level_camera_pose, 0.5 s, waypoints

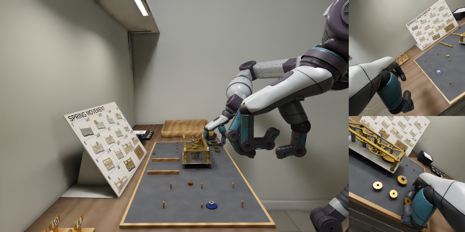R 203 348 1095, 0 100 0, -100 0 9, 8, tips 24 36 133, 26 77 135, 9 53 89. L 166 146 374, 0 100 0, 99 0 -11, 19, tips 24 -31 133, 25 -86 135, 8 -54 93. Base. Camera 357, 0 16 99, 100 3 0
R551587524500600500400500509008t500500500i500500500m500500500 L541537344500600500599500489019t500500500i500500500m500500500 B500500500

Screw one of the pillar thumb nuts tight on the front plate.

R549580522501600500401501510005t500502499i500498499m500500492 L541537343
